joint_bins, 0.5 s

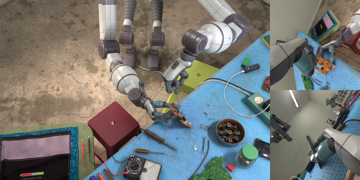R joints 76 0 -29 74 131 -15 -23, 945 190 56, 14 96 24, 95 -20 23, 24, tips 21 25 157, 23 86 157, 7 53 138. L joints 119 40 -53 92 70 -82 -27, 912 188 183, 31 27 -91, -46 88 11, 0, tips 30 -54 100, 26 -60 154, 8 -55 93. Torso joints 168. Camera 1746 44 1397, -56 -3 -83, -6 100 0

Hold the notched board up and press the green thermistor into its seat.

128 128 127 129 128 129 129 51 128 128 128 128 128 128 128 128 128 130 129 120 139 129 136 90 0 128 128 128 128 128 128 128 128 128 127
